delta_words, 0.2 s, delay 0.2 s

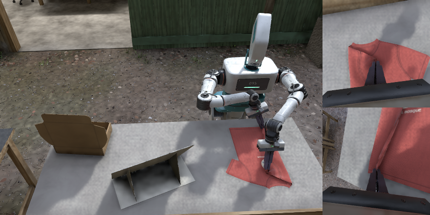R 628 1217 1170, 41 91 -11, -91 40 -8, 3. L 559 1206 848, 1 96 -29, -100 0 -3, 3. Base. Camera 2045, -1 66 75, 100 2 0

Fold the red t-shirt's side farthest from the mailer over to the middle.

R left 1 down 4 tipright 1 open 1 L left 2 down 10 open 1 B500500500
